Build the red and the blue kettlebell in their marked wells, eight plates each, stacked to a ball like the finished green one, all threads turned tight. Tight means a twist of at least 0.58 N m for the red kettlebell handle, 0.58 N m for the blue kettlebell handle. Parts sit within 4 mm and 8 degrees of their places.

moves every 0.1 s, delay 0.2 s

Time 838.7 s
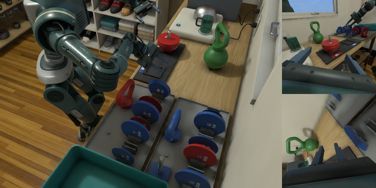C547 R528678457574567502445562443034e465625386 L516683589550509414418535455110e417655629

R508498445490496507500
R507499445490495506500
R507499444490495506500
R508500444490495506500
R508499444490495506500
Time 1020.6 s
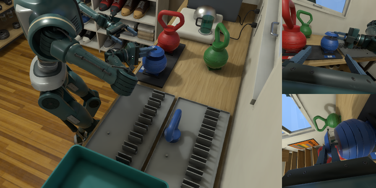C547 R513680496592508537493600497014e483651408 L483684532573510433432501426110e385666616

R499498500
hold
R500499500501500499500
hold
R500499500500500500510
R500499500500500500505
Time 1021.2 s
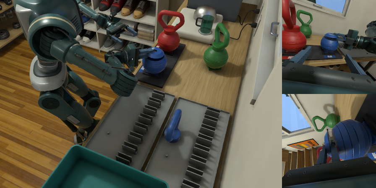C547 R513681496592508537493600498014e483652408 L483684532573510433432501426110e385666616

hold
hold
R496500498
R489499496e499501499
R481500493e498503498
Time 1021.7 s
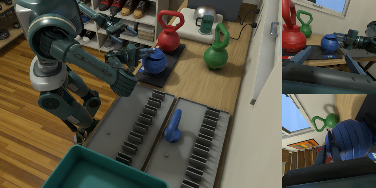C547 R513681496592508537492600498019e482652408 L483684532573510433432501426110e385666616

R474501490e496506496
R476502487500502503505e496505495
R487504486499505510500
R500506481498507515507
R512506474499507517500
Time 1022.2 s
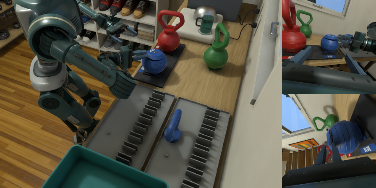C547 R503681492593511536489599498024e481653406 L483684531573510433432501426110e385666616

R520505466500508517505
R524504459499508518500
R524502456499508518505e480467461
R522501455500508517500
R519501454500508517504
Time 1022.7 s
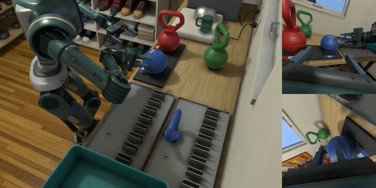C547 R512684475589541522459591499038e473642388 L483684532573510433432501426110e385666616

R517500453500508517500
R515499453500509517505
R513499453500509517500
R512499453500508517500
R511498453500508517500
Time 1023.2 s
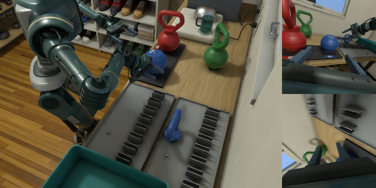C547 R521684450575566510433574508048e458631373 L483684532573510433432501426110e385666616

R510497453500509517500
R510497453501509517500
R510496453501508518500
R509496452501508518500
R509494453501508517500
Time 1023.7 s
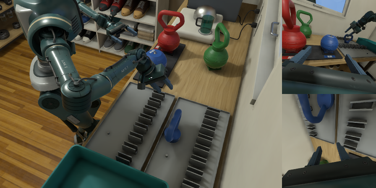C547 R527683425552586501416551520048e449627368 L483684532573510433432501426110e385666616

R509494453502507517500
R508494455502507517500e510494505 Le500500500
R507494458502507517500
R504497467502507518500
R501503478502507518500
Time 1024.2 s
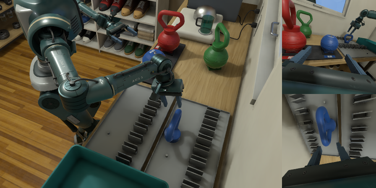C547 R532679400522597499408521533048e452625370 L483684531573510433432501426110e385666616

R500504489501505513500
R499502496500503506500
hold
R500500500
hold
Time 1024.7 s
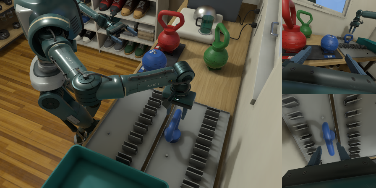C547 R532680392500600500409500541048e459624374 L483684532573510433432501426110e385666616

R501511501
R501528501500499501500
R501538500
R501535500500499500500
R500524500
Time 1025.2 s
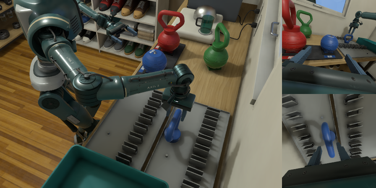C547 R533687392499600500409499541048e460627375 L483684532573510433432501426110e385666616

R500510500
hold
hold
R500500500500500500460
R500500500500500500460
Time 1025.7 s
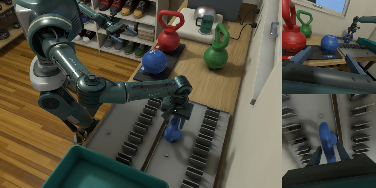C547 R533696392500600500408500540048e461628375 L483684532573510433432501426110e385666616

R500500500500500500460
R500500500500500500465
hold
hold
hold
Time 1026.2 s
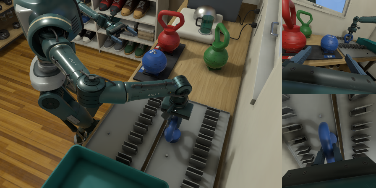C547 R533696392500600500408500540024e461628375 L483684532573510433432501426110e385666616

hold
R501489500
R501477500
R502461501
R500448505501500499500
R497450518503500500500e500487501
R495460532505499501500e504489503
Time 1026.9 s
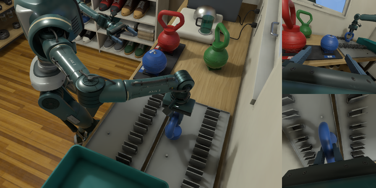C547 R533684393499600500408499540024e460626374 L483684531573510433432501426110e385666616

R493472545506499501500e507493505
R492478551505499501500e509494507
R492480553504499501500e511494509
R492481553503499501500e515495512
R492482553e515495513
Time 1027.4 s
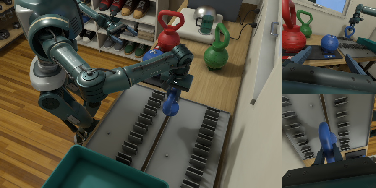C547 R530671415497600509408493539024e464622377 L483684531573510433432501426110e385667616

R492482553502499501500e516493515
R492482552e518493518
R492481552502500500500e519493520
R492482552501500500500e519490523
R492482551e520490526
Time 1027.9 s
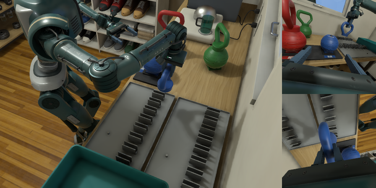C547 R526665442495599511408491538024e473620386 L483684531573510433432501426110e385666616

R492483551499500500500e521491530
R492482551e520489532
R491483551498500499500e519489535
R492483551498501499500e517488537
R492484551497501499500e516486542
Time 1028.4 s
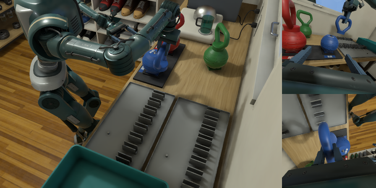C547 R522658469495599509408492538024e484615402 L483684531573510433432501426110e385666616

R493485550497501498500e513486543
R493489548495501497500e511488546
R493494543494501497500e508490545
R495495527496501498500e504494529
Re500495509
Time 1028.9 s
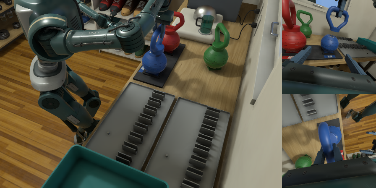C547 R518655495499600501409499541024e491609426 L483684532573510433432501426110e385666616

hold
R500495497
hold
hold
R498494500
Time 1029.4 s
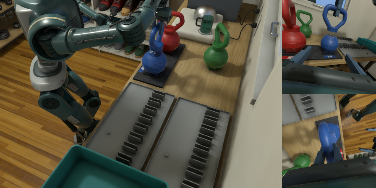C547 R518655498500600500409500541024e491608428 L483684532573510433432501426110e385666616

hold
hold
hold
R497503500500500499500
R495511500499500498500
R495513500
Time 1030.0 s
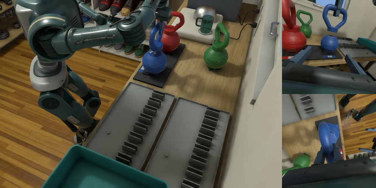C547 R518655498500600500409500541024e491609428 L483684532573510433432501426110e385666616

R497507500
R498501500
hold
hold
R499497501499521500500
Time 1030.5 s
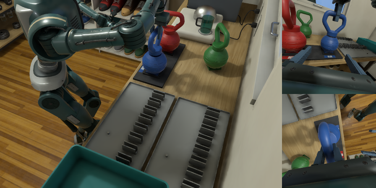C547 R517661498501600499409501541024e491611427 L483684531573510433432501426110e385666616

R500497502499543500500e499495503
R499497501500554500500
R497497500500555500500e498493499
R498497499500555500500
R499496500500551500500e499494501
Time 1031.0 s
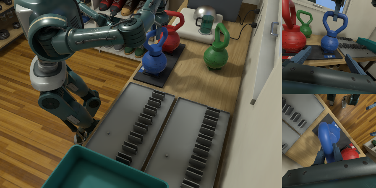C547 R517661497500600499458501591025e491610427 L483684531573510433432501426110e385667616

R499493501500533500500e499494501
R498490502e499494502
R498489502e499495502
R498489502500500500500e499496502
Re499496501
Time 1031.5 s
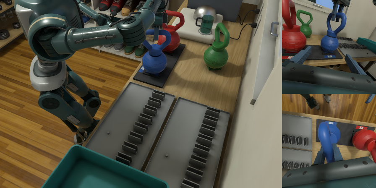C547 R517661497499600499506501600024e491608427 L483684531573510433432501426110e385667616

hold
R498494502500500500520
hold
hold
hold
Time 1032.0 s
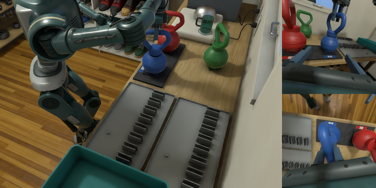C547 R516659498500600499506501600035e491608428 L483683532573510433432501426110e385666616

hold
hold
R500498500
R500483500500499500500
R499468499e495483501
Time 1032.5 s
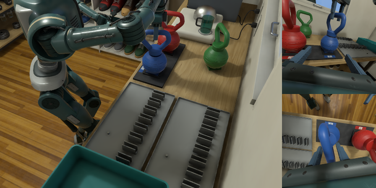C547 R516659498499600499506501600044e491608428 L483684532573510433432501426110e385667616

R494465495501499499500
R488472489501500499460
R479488479500500499460
R472505473500499500460
R479526481
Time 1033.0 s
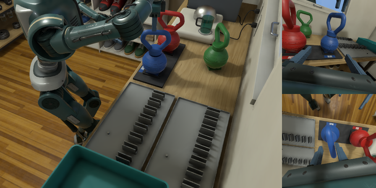C547 R511646493501600499505500600030e488601422 L483684532573510433432501426110e385667616

R491540494
R495532507500496500500e504510503
R493513513500493500500
R494501510
hold
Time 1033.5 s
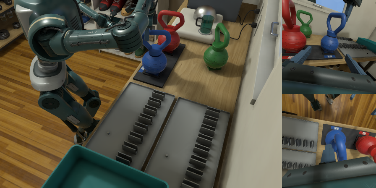C547 R505658491501600500499500600000e488606417 L483684532573510433432501426110e385666616

hold
hold
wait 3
R501500499
hold
hold
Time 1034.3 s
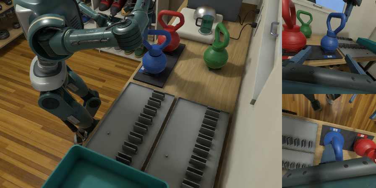C547 R504659492501600500498500600000e488606418 L483684532573510433432501426110e385667616

hold
R498500515500496500500
R497500530500492500500
R506501541500490500500
R519502542499490500500
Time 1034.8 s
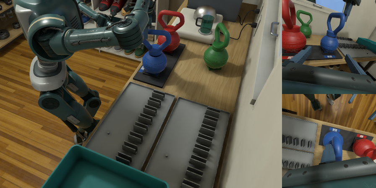C547 R504658497501600500493500600000e489606423 L483683531573510433432501426110e385667616

R535501532500490500500
R546500517501490500500e502504529
R551500495501491499500
R545502475500491499500
R529501457500491500500
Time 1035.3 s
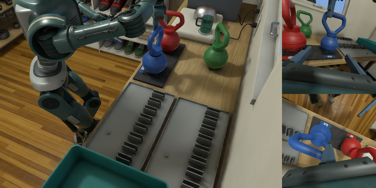C547 R522658509500600500475500597000e491608440 L483684532573510433432501426110e385666616

R510501448500490500500
R488502450500490500500e493499447
R468501461500491500500
R454500480499491500500
R448501499499491500500
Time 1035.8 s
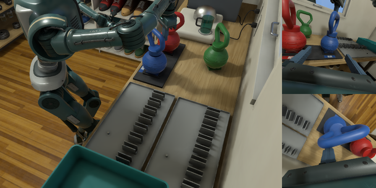C547 R523659487501600500459500591000e489609419 L483684532573510433432501426110e385666616

R455501522500491500500
R467500540500490501500e506493528
R486501552500490501500
R508501552500491500500
R530500541500491500500
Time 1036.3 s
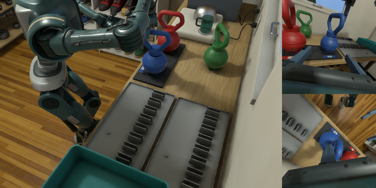C547 R504659498501600500444501583000e490607425 L483684531573510433432501426110e385667616

R544500526500490500500 L500500500
R551502503500490500500
R548502482500491500500e501505501
R535501462501491499500e500501477
R518502450501491500500e499502460
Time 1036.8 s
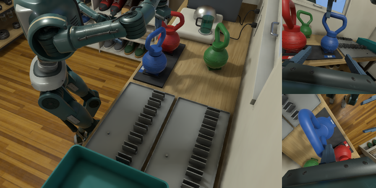C547 R525659507500600499430501572000e492610440 L483683532573510433432501426110e385666616

R495501448500491500500e495501449
R475500456500491500500e491500448
R457500472499490500500e490499458
R449501492500490500500e492498474
R452500517500491500500
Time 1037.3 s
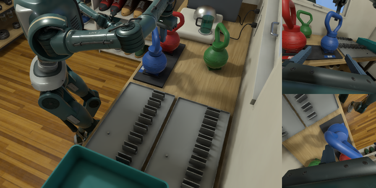C547 R520659485501600500419501559000e489610416 L483684531573510433432501427110e385666616

R461501535499491501500
R480502548499490501500
R501501552500490501500
R523501545500491500500
R540501532500491500500e503502541
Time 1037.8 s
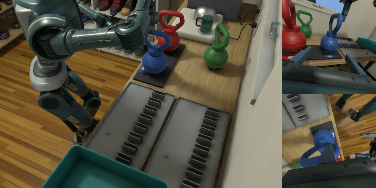C547 R505659502501600499410501544000e491609428 L483684531573510433432501426110e385667616

R550501510501491500500e501502523
R551500489501491500500
R541502467500491499500
R525502454500490499500
R502500448500491499500
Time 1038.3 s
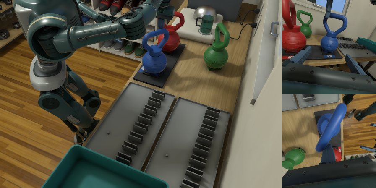C547 R527660504500600500404500528000e492611438 L483684532573510433432501426110e385666616

R481500452500491500500e492500447
R462502466500491500500e490498454
R451500486500491500500e491497469
R448500510499490501500e497497492
R456501529500490501500e504497516
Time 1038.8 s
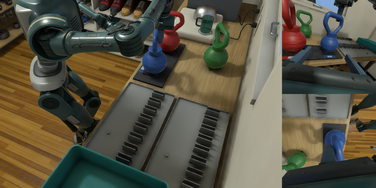C547 R516660485501600500401501512000e488611415 L483684531573510433432501427110e385666616

R475500545500490501500e508495535
R494500552500491500500
R517500549500491500500
R535501537500491500500
R548501517501491500500
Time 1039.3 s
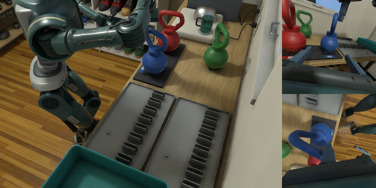C547 R507660505501600499400500494000e492610432 L483684532573510433432501426110e385667616

R552502496501490500500
R545502473500490500500
R532501459500491499500e499500473
R514500456500491499500
R500501461500491499500
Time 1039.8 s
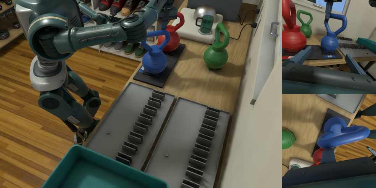C547 R529660501500600500403500476000e492613435 L483684532573510433432501426110e385666616

R492501473500491500500
R490497483500492500516
R491479495500494500500
R489464505500498500540
R478469520500500500535e499483513
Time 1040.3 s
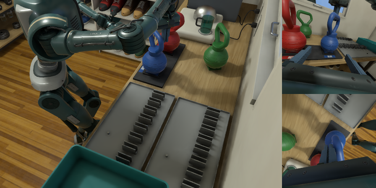C547 R527657488501600500407501462012e491612422 L483684531573510433432501426110e385666616

R468485530e500487517
R477497522
R492500508
hold
R500500500
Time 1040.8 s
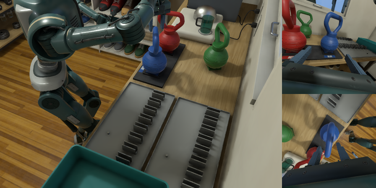C547 R517649497501600500407501462047e490607428 L483684532573510433432501426110e385667616

R500501501500501500500
R500502500500508500500
R500504500500515501500
R500504500500518501500
R500505500500519500500
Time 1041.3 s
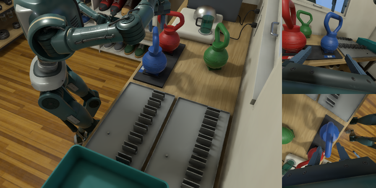C547 R517650497501600500404501473047e490607428 L483684532573510433432501426110e385666616

R500511500500517500500
R500517499500514500500
R500524500500508501500
R500527500e502509499
R500519500
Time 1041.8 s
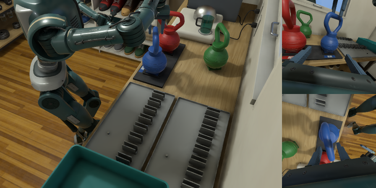C547 R517657497500600500400500499047e491610427 L483684532573510433432501426110e385666616

hold
hold
R500499500500500500460
R500499500500500500460
R500500500500500500460
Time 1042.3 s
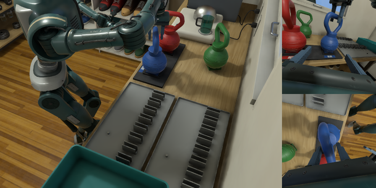C547 R516662497500600500400500500044e491611427 L483684532573510433432501426110e385666616

R500500500500500500465
hold
hold
R499500500500503500500
R500500500500518500500
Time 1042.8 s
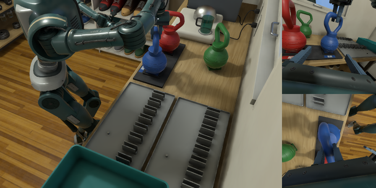C547 R517662497500600500400500500025e491611427 L483684532573510433432501426110e385666616

R500500500500535500500
R499500500500544500500
R499500500500544500500e499495500
R499500500500539500500
R499500500500532500500
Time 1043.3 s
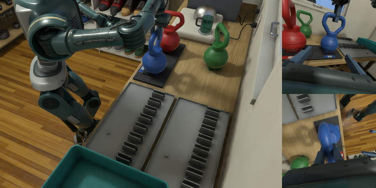C547 R517662497500600500416500555024e491611426 L483684532573510433432501426110e385667616

R500500500500518500500
R500500500500506500500
hold
hold
R499500500500517500500
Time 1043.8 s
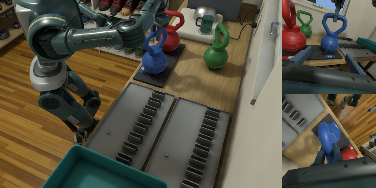C547 R517662497500600500436500577024e491610426 L483684532573510433432501426110e385666616

R499500500500531500500e499495500
R499500500500524500500
hold
hold
hold
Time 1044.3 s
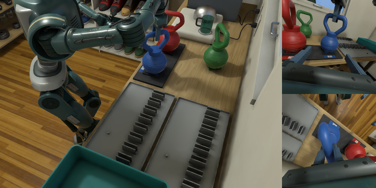C547 R517662497500600500461500592024e491609426 L483684532573510433432501426110e385666616

R499500500500508500500
R499500500500514500500
R499500500500512500500
hold
hold
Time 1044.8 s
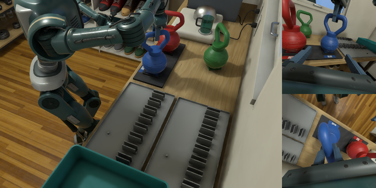C547 R517662497500600500471500596025e491609426 L483684532573510433432501426110e385666616

R499500500500509501500
R499500500500514501500
R500500500500512500500
hold
hold
